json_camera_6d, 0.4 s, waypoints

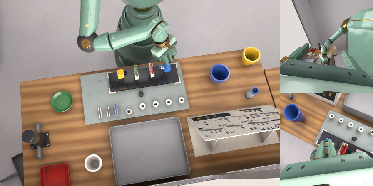R 131 -146 1275, 30 54 79, -68 70 -22, 12. L 309 -412 1014, -95 31 -3, -25 -71 66, 110. Base. Camera 1367, 1 -30 -96
{"right": {"position": [0.131, -0.146, 1.275], "rotation": [0.672, 0.468, -0.574, -0.678, 0.700, -0.224], "gripper": 0.012}, "left": {"position": [0.309, -0.412, 1.014], "rotation": [-0.180, -0.632, -0.754, -0.252, -0.711, 0.656], "gripper": 0.110}, "base": [0.000, 0.000, 0.000]}

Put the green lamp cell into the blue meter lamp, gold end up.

{"right": {"position": [0.131, -0.146, 1.276], "rotation": [0.674, 0.474, -0.567, -0.679, 0.700, -0.221], "gripper": 0.027}, "left": {"position": [0.308, -0.411, 1.014], "rotation": [-0.182, -0.632, -0.753, -0.252, -0.710, 0.657], "gripper": 0.110}, "base": [0.000, 0.000, 0.000]}
